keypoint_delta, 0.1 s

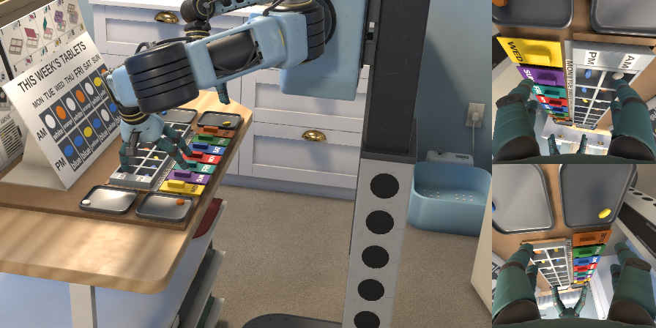R -94 622 1652, 4 89 -45, 97 -14 -19, 112, tips 19 -66 131, 19 66 131, -19 66 131, -19 -66 131. L -167 650 1370, 21 89 41, -97 14 19, 112, tips 19 66 131, 19 -65 131, -19 -66 131, -19 66 131. Base. Camera 1492, 2 43 90, 100 -3 0

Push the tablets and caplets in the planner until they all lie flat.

R483503441t500500500i500500500m500500500r500500500 L501508500500501500500501500t500500500i500500500m500500500r500500500 B500500500
